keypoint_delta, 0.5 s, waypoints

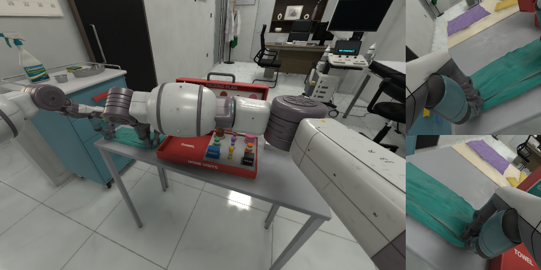R -216 414 516, 0 100 1, 21 -1 98, 0, tips 23 47 154, 37 60 154, 5 59 153. L -408 411 570, 12 99 0, -34 3 -94, 0, tips 22 -50 152, 34 -59 154, 6 -62 153. Base. Head -6 36. Camera 441, 0 59 81, 100 0 0

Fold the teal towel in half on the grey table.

R498497494490500451511499548t498471500i491535501m500529502 L497500493484501454517497546t499530502i498463501m500474501 B500500500
